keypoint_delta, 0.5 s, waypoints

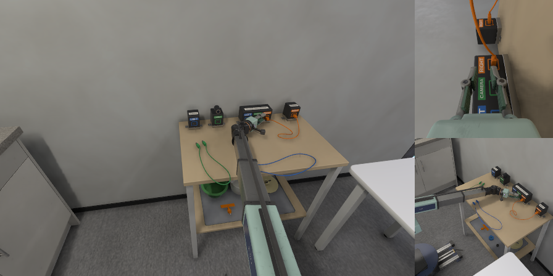R 339 637 1040, 75 0 66, 0 100 0, 27. Base. Camera 709, 0 61 79, 100 0 0

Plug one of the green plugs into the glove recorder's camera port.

R361423432506618481456603476 B500500500
